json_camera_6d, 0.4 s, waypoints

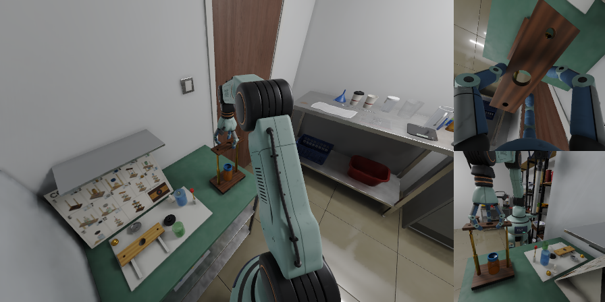R -1 -47 802, -1 77 64, -69 -47 55, 68, tips 0 -49 146, 34 20 145, -32 19 146. Base. Camera 781, 0 -77 -64
{"arm": {"position": [-0.001, -0.047, 0.802], "rotation": [-0.726, 0.434, -0.533, -0.687, -0.474, 0.550], "gripper": 0.068, "thumb": [0.000, -0.049, 0.146], "index": [0.034, 0.020, 0.145], "middle": [-0.032, 0.019, 0.146]}, "base": [0.000, 0.000, 0.000]}

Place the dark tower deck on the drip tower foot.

{"arm": {"position": [-0.003, -0.045, 0.809], "rotation": [-0.726, 0.441, -0.528, -0.688, -0.472, 0.551], "gripper": 0.053, "thumb": [0.000, -0.035, 0.145], "index": [0.033, 0.012, 0.144], "middle": [-0.030, 0.010, 0.144]}, "base": [0.000, 0.000, 0.000]}
